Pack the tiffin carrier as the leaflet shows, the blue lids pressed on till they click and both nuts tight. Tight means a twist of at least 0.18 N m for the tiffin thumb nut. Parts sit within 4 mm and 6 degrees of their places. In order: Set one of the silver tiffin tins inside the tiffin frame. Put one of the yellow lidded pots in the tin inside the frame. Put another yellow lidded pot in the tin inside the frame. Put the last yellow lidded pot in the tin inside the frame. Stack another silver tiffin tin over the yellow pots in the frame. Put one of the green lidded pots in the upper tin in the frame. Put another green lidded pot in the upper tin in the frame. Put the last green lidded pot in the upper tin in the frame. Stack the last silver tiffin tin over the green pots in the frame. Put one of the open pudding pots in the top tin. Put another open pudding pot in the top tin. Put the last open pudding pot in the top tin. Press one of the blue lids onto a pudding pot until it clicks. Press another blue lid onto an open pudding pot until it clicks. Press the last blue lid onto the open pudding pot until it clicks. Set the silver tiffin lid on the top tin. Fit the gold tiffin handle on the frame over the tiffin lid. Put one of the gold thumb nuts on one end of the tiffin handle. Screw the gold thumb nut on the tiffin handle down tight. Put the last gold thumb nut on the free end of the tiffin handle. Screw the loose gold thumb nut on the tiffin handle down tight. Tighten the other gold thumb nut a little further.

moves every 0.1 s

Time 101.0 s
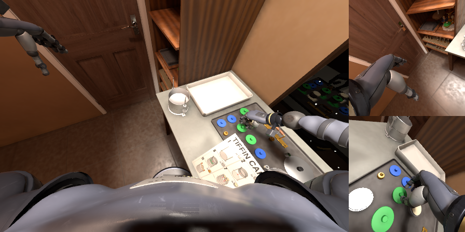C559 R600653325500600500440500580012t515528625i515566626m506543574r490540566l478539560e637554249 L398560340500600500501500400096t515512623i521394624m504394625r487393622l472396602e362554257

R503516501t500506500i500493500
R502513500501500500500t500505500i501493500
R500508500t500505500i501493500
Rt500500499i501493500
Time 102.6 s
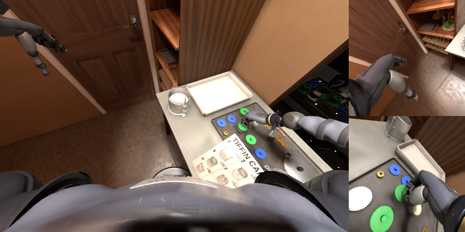C560 R600651325500600501440500580002t515534624i516557626m507544566r490540558l479540553e636554249 L397560340500600500501500400096t515512623i521394624m504394625r487393622l472396602e362554257

R489465522
R484469534500501500500m500501497r500501498l500501498
R479474542e495500531
R476479546499501500500e492499538
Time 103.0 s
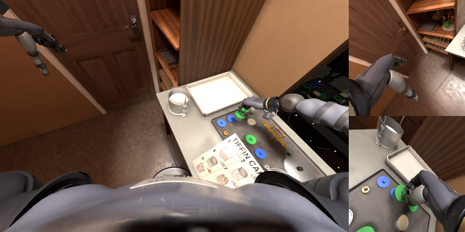C559 R594640338500600501441500581002t515534624i516557626m507545563r490541557l478541551e636553256 L398560340500600500501500400096t515512623i521394624m504394625r487393622l472396602e362554257

R475481546500501500500t502512497r499502499l500501499e489499541
R473484544500502500500e486499542
R472485544
R470487544501502500500
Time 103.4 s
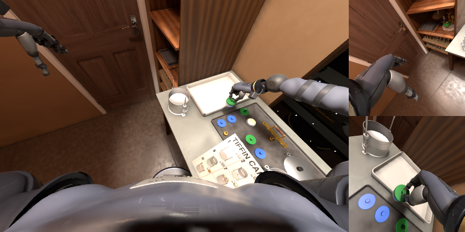C559 R582633360500600500443500582003t515534625i516557626m507545563r490543556l478542550e630553273 L398560340500600500501500400096t515512623i521394624m504394625r487393622l472396602e362554257

R468488543501502500500
R466489541500502500500
R463490539500503500500e471496541
R460491536501503500500
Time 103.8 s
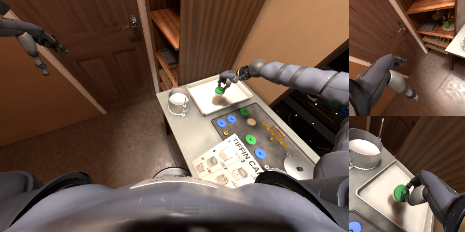C560 R569629375500600499445500584003t515534625i516557626m507545563r490543556l478542550e619553291 L397560340500600500501500400096t515512623i521394624m504394625r487393622l472396602e362554257

R457491532501503500500
R454493526500504500500
R451494520500504500500
R448497510501504499500e468494525
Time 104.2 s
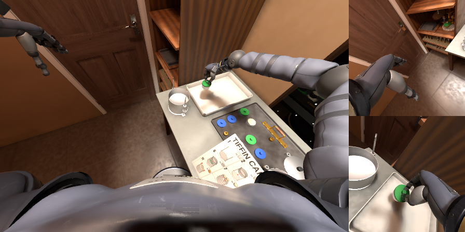C560 R546626387500600499450500587003t515534625i516557626m507545563r490543556l478542550e605552304 L397560340500600500501500400096t515512623i521394624m504394625r487393622l472396602e362554257

R446498501501504499500e470492521
R447499491500503500500e474492516
R449499482500503500500
R454499476500503500500
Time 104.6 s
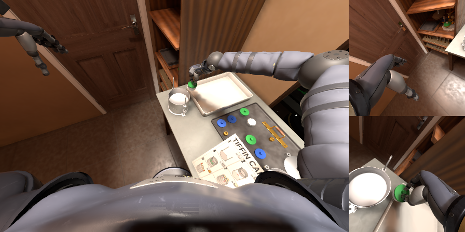C560 R524626382501600500454500589003t515534625i516557626m507545563r490543556l478542550e594549312 L398560340500600500501500400096t515512623i521394624m504394625r487393622l472396602e362554257

R461500473
R472502478500501501500
R484504486
R493503494
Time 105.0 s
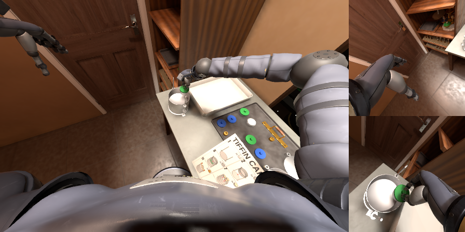C560 R514627375500600500456500590003t515534625i516557626m507545563r490543556l478542550e590550314 L398560340500600500501500400096t515512623i521394624m504394625r487393622l472396602e362554257

R498501498
hold
hold
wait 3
R501508499
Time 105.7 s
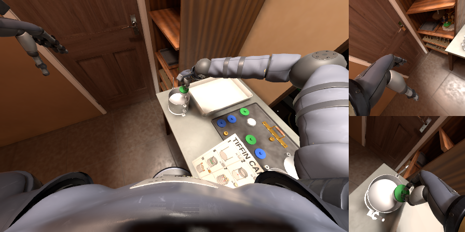C560 R513627375500600500456500590003t515534625i516557626m507545563r490543556l478542550e589550314 L398560340500600500501500400096t515512623i521394624m504394625r487393622l472396602e362554257

R501517499
R501524499e495511502
R500524499
R500522500
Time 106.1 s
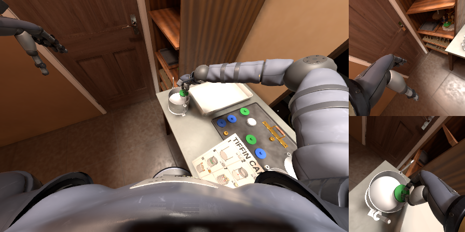C560 R514635374500600500456500590003t515534625i516557626m507545563r490543556l478542550e588554314 L397560340500600500501500400096t515512623i521394624m504394625r487393622l472396602e362554257

R500518500
R500514499
R500510499
R500505500
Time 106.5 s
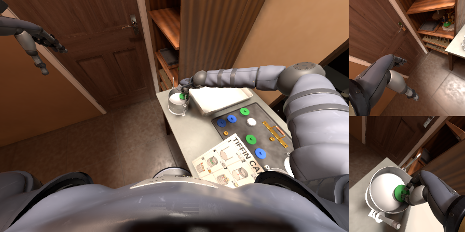C560 R514642374500600500456500590003t515534625i516557626m507545563r490543556l478542550e587559314 L398560340500600500501500400096t515512623i521394624m504394625r487393622l472396602e362554257

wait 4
Rt500506498i501493498
Rt500499500i500499500
Rt500498500i500501500
Rt500497500i500503500
Rt500497500i499504500
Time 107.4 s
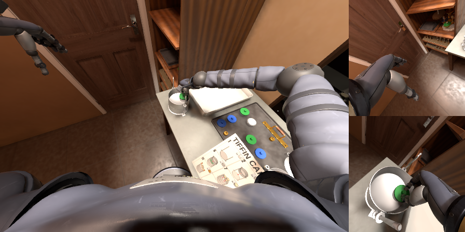C560 R514642374500600500456500590006t515531625i516559626m507545563r490543556l478542550e587559314 L398560340500600500501500400096t515512623i521394624m504394625r487393622l472396602e362554257

Rt500494500i499509500m500500502r500499502l500499501
Rt500496500i499507500m500500504r501497503l501498505
R500498500t500499500i500503500m500499504r500498506l500499504
R500494500t500499499i500502499m500499507r500499504l501498504
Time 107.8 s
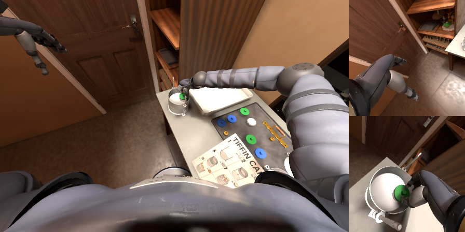C560 R514642374500600500456500590014t515527625i515566626m507544566r490540559l478540554e587559314 L397560340500600500501500400096t515512623i521394624m504394625r487393622l472396602e362554257

R500488500m500500504r500500503l500499504
R501479500t500499500m500501504r500500502l501499504
R503472502i500501500m500500502r500500502e504480500
R513469510m499500502r500500502
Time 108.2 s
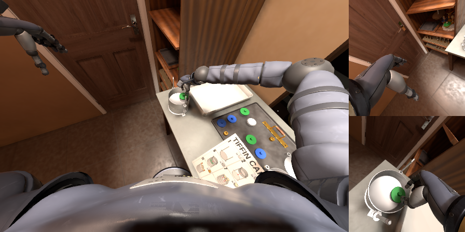C560 R514634375500600500456500590015t515526624i515568625m507544571r490540563l479539558e588554314 L398560340500600500501500400096t515512623i521394624m504394625r487393622l472396602e362554257

R524470519m499500502r500500502l500500501
R535476526500499500500m500500502r500500502
R542481529500498500500r500500502
R547486528500498500500
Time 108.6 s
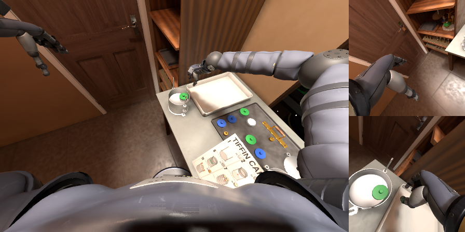C560 R528624385500600500455500589015t515526625i515568625m506544573r490540565l478539559e594548311 L398560340500600500501500400096t515512623i521394624m504394625r487393622l472396602e362554257

R550490524500498500500m500500501
R552495519500497500500e516504491
R554499514500497500500
R555501508501496500500
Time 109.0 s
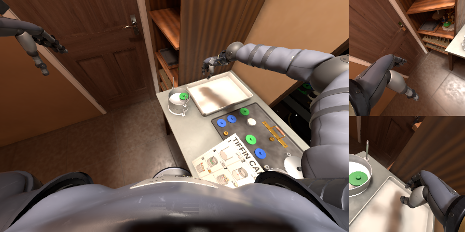C560 R549621394500600500451500587015t515526625i515568625m507544574r490540566l478539559e601550307 L398560340500600500501500400096t515512623i521394624m504394625r487393622l472396602e362554257

R556504500500496500500
R555506492500496499500
R553508486500496499500e524506477
R550510480500497500500e525506475
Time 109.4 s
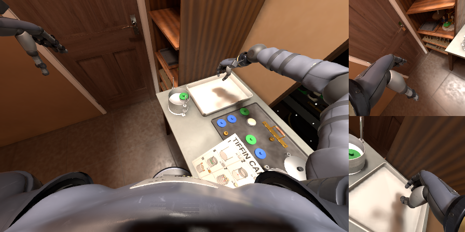C560 R570623392500600500447500585015t515526625i515568625m507544574r490540566l478539559e611554299 L397560340500600500501500400096t515512623i521394624m504394625r487393622l472396602e362554257

R548512475500497500500e525506473
R545514470500497500500
R542514467500497500500
R539517464500498500500
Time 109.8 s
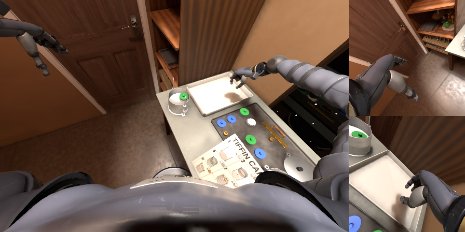C560 R592629379500600500443500582015t515526625i515568625m507544574r490540566l478539559e622558286 L398561340500600500501500400096t515512623i521394624m504394625r487393622l472396602e362554257

R537519463500498500500
R534522462
R531526462499499500500
R526530465500499500500
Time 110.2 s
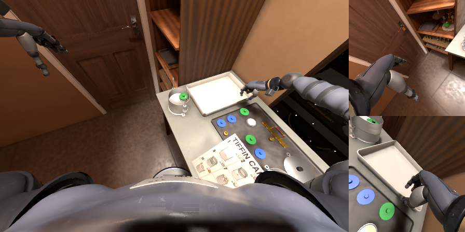C560 R607639363500600500441500581015t515526625i515568625m507544574r490540566l478539559e629560272 L397560340500600500501500400096t515512623i521394624m504394625r487393622l472396602e362554257

R521532471500499500500
R513528481e502506493
R506522491e499505500
R502511498
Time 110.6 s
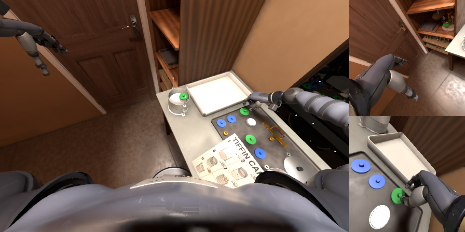C559 R613650354500600500440500580015t515526625i515568625m507544574r490540566l478539559e630563268 L397560340500600500501500400096t515512623i521394624m504394625r487393622l472396602e362554257

hold
hold
R499500499
hold
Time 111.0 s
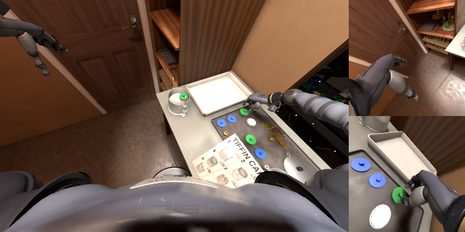C559 R613651354500600500440500580015t515526625i515568625m507544574r490540566l478539559e631563268 L397560340500600500501500400096t515512623i521394624m504394625r487393622l472396602e362554257

hold
R501501500t500502500
R501508500t500506500i500495500
R501514500
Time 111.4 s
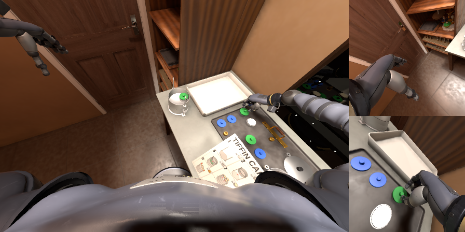C559 R614653354500600500440500580011t515529625i515566625m507544574r490540566l478539559e630564269 L398560340500600500501500400096t515512623i521394624m504394625r487393622l472396602e362554257

R501516500t500505500i500495500
R502514500t500505500i500495500
R500508500t500505500i500495500
Rt500500499i500495500
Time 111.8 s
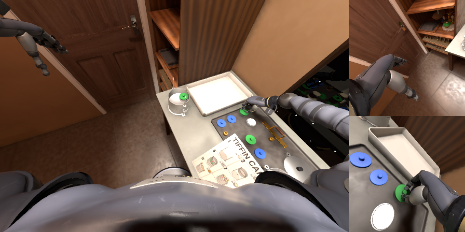C559 R614658354500600500440500580005t515533625i515561626m506544574r490540566l478539559e629567270 L398560340500600500501500400096t515512623i521394624m504394625r487393622l472396602e362554257

Rt500499499i501495500
Rt501505499i501497499
Rt501511498i501494498m500500498r500500498l501500499
Rt501516496i501491496m500500497r500500497l501500497
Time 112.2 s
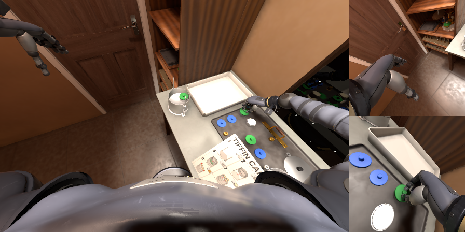C559 R614658354500600500440500580003t515534625i516559625m506544573r490540565l479539559e629567270 L398560340500600500501500400096t515512623i521394624m504394625r487393622l472396602e362554257

hold
Ri502489496m500500497r500500497
Rm500500497r500500497l501500498
Rm500500497l501501498
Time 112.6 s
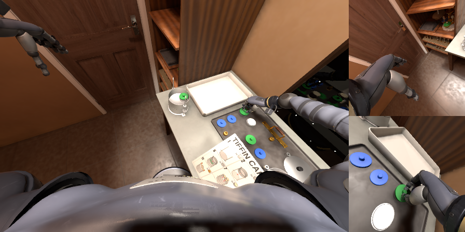C559 R614658354500600500440500580002t515535624i516559625m507544570r490540561l479539556e629567270 L397560340500600500501500400096t515512623i521394624m504394625r487393622l472396602e362554257

R500499500m500500497r500500497l500501498
R500489500m500500497l500500498
R499477502500499500500t502512496m500500497r500501497l500500498
R492466508
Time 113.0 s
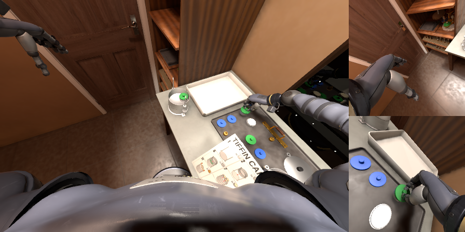C560 R613652354500600500440500580002t515535624i516559625m507544566r491541558l479540553e630565269 L397560340500600500501500400096t515512623i521394624m504394625r487393622l472396602e362554257

R483462515500498500500m500500497l500501498
R473465523500496500500r499501498e496488515
R465471528500494501500e491492524
R460476530500492501500m500501498r499501499l500501499e487496528
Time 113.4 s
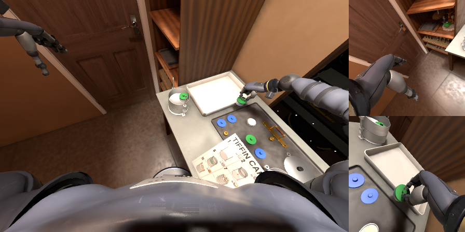C560 R601637365499600500435500576002t515535624i516559625m507544564r490542556l479541551e629560274 L397560340500600500501500400096t515512623i521394624m504394625r487393622l472396602e362554257

R458480529500491500500e484498530
R456483527500490500500e481499532
R454484524500490500500
R451486521500488500500
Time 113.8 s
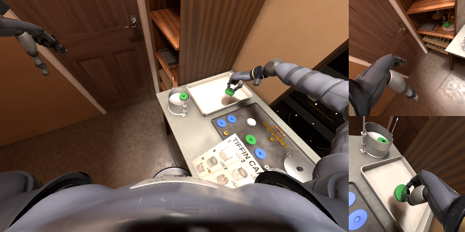C560 R582631376500600500424500565002t515535624i516559625m507545562r490542556l478542551e621560287 L398560340500600500501500400096t515512623i521394624m504394625r487393622l472396602e362554257

R450489518500487500500
R448491514501486500500
R447492509501485500500e475498526
R447493504500485500500
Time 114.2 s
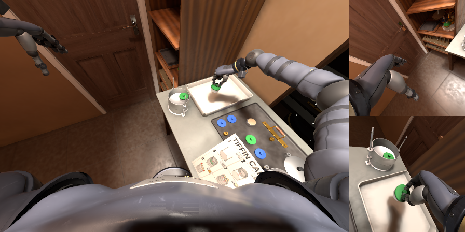C560 R560627381500600500412500547002t515535624i516559625m507545562r490542556l478542551e610560299 L397560340500600500501500400096t515512623i521394624m504394625r487393622l472396602e362554257

R446494500500485500500
R446496495500485500500
R447498490500486500500e477500517
R448499486500487500500e479499514
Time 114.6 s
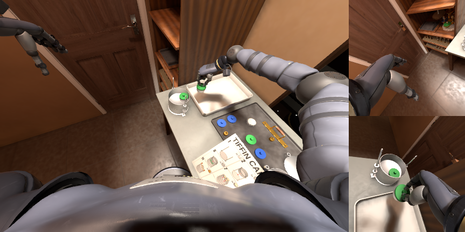C560 R537626378500600500404500527002t515535624i516559625m507545562r490542556l478542551e600560307 L398560340500600500501500400096t515512623i521394624m504394625r487393622l472396602e362554257

R449499482500488501500e482499511
R450499478500489501500
R452499475500491500500
R455500473500492500500
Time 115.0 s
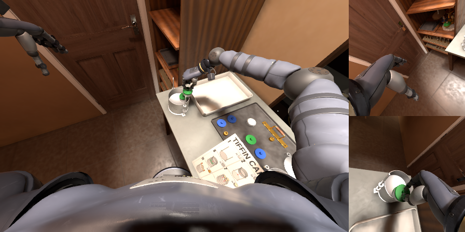C560 R516626369500600500401500512002t515535624i516559625m507545562r490542556l478542551e592560311 L398560340500600500501500400096t515512623i521394624m504394625r487393622l472396602e362554257

R460500474500494500500
R471502480500496501500e491496505
R483503487500498501500e493498504
R493502494500499500500
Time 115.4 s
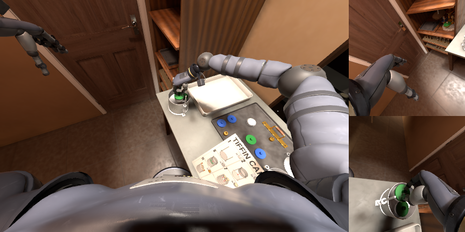C560 R505627361500600500400500507002t515535624i516559625m507545562r490542556l478542551e588560313 L398560340500600500501500400096t515512623i521394624m504394625r487393622l472396602e362554257

R498501498
R500500500
hold
hold
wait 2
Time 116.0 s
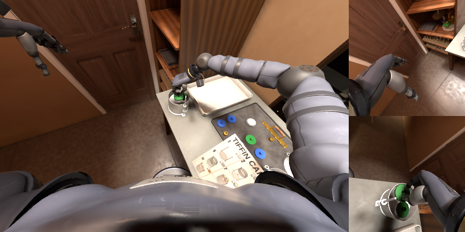C560 R505627361500600500400500507002t515535624i516559625m507545562r490542556l478542551e588560314 L398561340500600500501500400096t515512623i521394624m504394625r487393622l472396602e362554257

R501508501
R500517502
R500523501
R499524501
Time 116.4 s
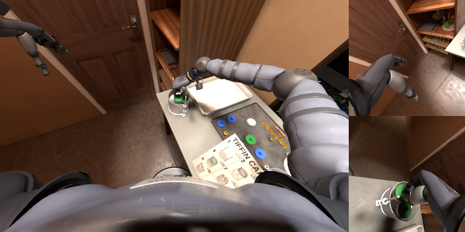C560 R505633362500600500400500507002t515535624i516559625m507545562r490542556l478542551e586564313 L397560340500600500501500400096t515512623i521394624m504394625r487393622l472396602e362554257

R500523500
R500519499
R501514499
R500510500
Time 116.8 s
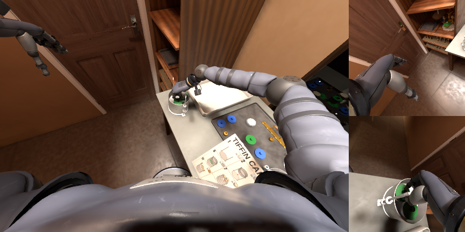C560 R505642361500600500400500507002t515535624i516559625m507545562r490542556l478542551e585569313 L398560340500600500501500400096t515512623i521394624m504394625r487393622l472396602e362554257

R500504500
Rt503512497r500501500
hold
R500500500
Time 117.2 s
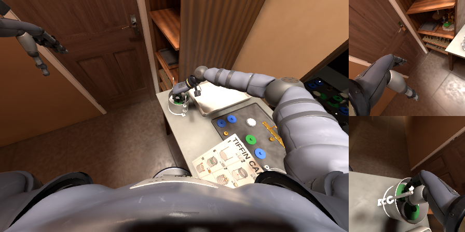C560 R505643362500600500400500507002t516535625i516559625m507545562r490543556l478542551e584570313 L398560340500600500501500400096t515512623i521394624m504394625r487393622l472396602e362554257

hold
hold
Rt500509497i501491497
R500499500t500503499i500497499
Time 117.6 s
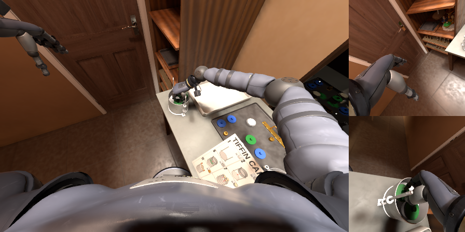C560 R505643362500600500400500507003t517535625i516559625m507545562r490543556l478542551e584570313 L398560340500600500501500400096t515512623i521394624m504394625r487393622l472396602e362554257

Rt500499500i500501500
Rt500498500i500502500
Rt500497500i500503500
Rt500496500i500504500
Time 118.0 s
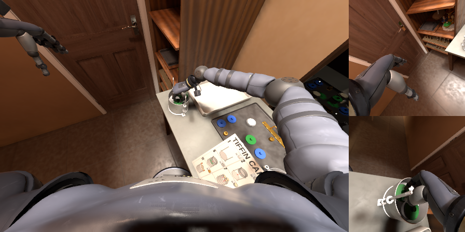C560 R505643362500600500400500507007t516532625i516562625m507545562r490543556l478542551e584570313 L398560340500600500501500400096t515512623i521394624m504394625r487393622l472396602e362554257

Rt500494500i500505500m500499505r500499502l500500503
R501499499t499496500m500499504r500498506l500499503
R501494499t499496500i499503500m500499508r500499504l501498506e503492501
R500488500m500500505l500499504
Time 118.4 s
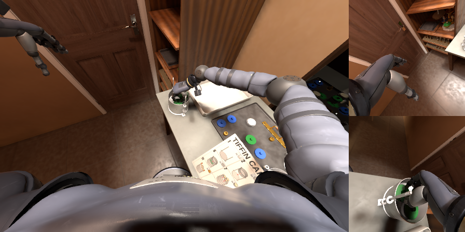C560 R505642361500600500400500507013t516527625i516566625m507544567r490541561l478540554e585569313 L397560340500600500501500400096t515512623i521394624m504394625r487393622l472396602e362554257

R500478501r500500502l500500503
R504472501500501500500m499500502l500500502
R516469507500505500500m499500502r500500502
R530472511500510500500r500500502
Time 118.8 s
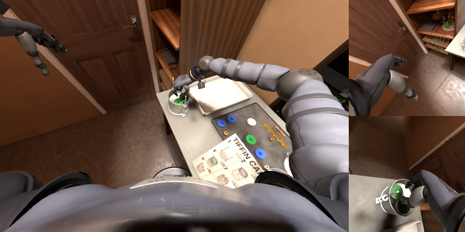C560 R509629364500600500401500512015t516526625i515567625m506544572r490541563l478540558e589562313 L398560340500600500501500400096t515512623i521394624m504394625r487393622l472396602e362554257

R540478512500514500500m500500502r500500502l501500501e529482488
R544484511500517500500m500500502r500500502e530484485
R542490508499519500500m500500502e529486483
R538494504499519500500r500499501l500499501e527489482
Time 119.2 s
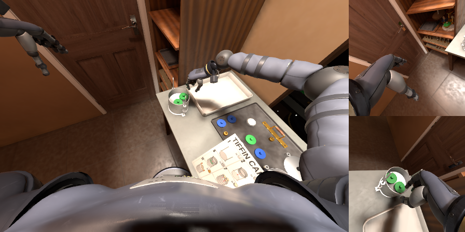C560 R527623368500600500407500537015t516526625i515568625m506543574r490541565l479540559e601555307 L397560340500600500501500400096t515512623i521394624m504394625r487393622l472396602e362554257

R535497500500519500500r500499501e526489481
R534498498500519500500e524487481
R533500496500519500500
R531501494500519500500
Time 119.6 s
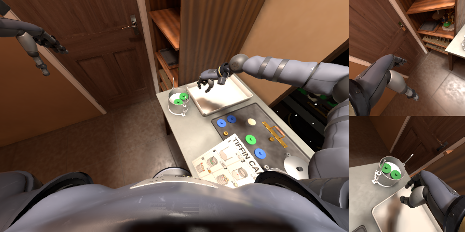C560 R541623367500600500421500561015t516526625i515568625m506543574r490540566l478539560e611551299 L398560340500600500501500400096t515512623i521394624m504394625r487393622l472396602e362554257

R530501492500519500500
R530501491500519500500
R529502488500519499500
R529503486500519499500
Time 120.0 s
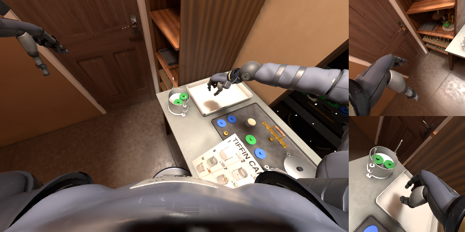C560 R554624362500600501441500581015t516526625i515568625m506543574r490540566l478539560e620549290 L397560340500600500501500400096t515512623i521394624m504394625r487393622l472396602e362554257

R529503485499520500500
R530504483499520500500
R529504482500519500500
R529505480500519500500
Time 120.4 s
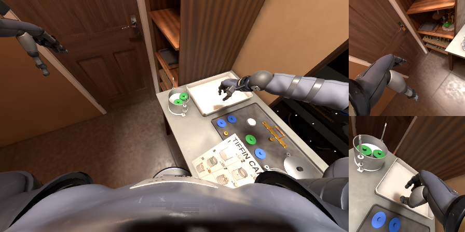C560 R566625355500600500466500594015t516526625i515568625m506543574r490540566l478539560e627550279 L397560340500600500501500400096t515512623i521394624m504394625r487393622l472396602e362554257

R530506477500519500500
R530507474500519500500
R531508471499519500500
R532509469499519500500
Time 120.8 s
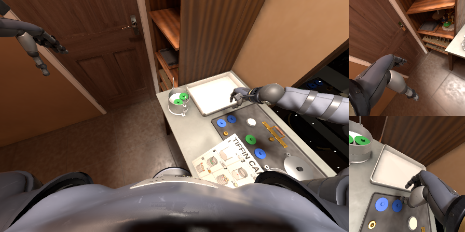C560 R580628343500600500494500600015t516526625i515568625m506543574r490540566l478539560e633552265 L397560340500600500501500400096t515512623i521394624m504394625r487393622l472396602e362554257

R533511465500519500500
R534513462500519500500
R534515460499517500500
R533517459499516499500
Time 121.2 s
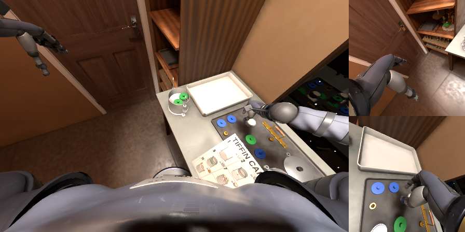C559 R594634327499600500521500598015t516526625i515568625m506543574r490540566l478539560e637552249 L397560340500600500501500400096t515512623i521394624m504394625r487393622l472396602e362554257

R531519458500514499500
R529522459500512500500e500495465
R526526462500509500500e500497473
R521528467499507500500e499499483 Le501502502
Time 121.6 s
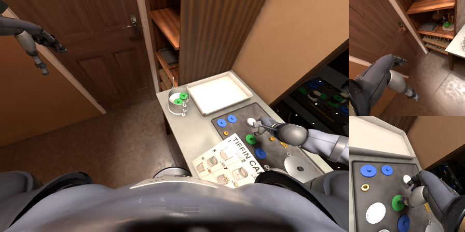C559 R606643310500600500537500593015t516526625i515568625m506543574r490540566l478539560e637549235 L397559340500600500501500400096t515512623i521394624m504394625r487393622l472396602e362554257

R513526478499504500500
R507520490500502500500
R502511497
R500504499
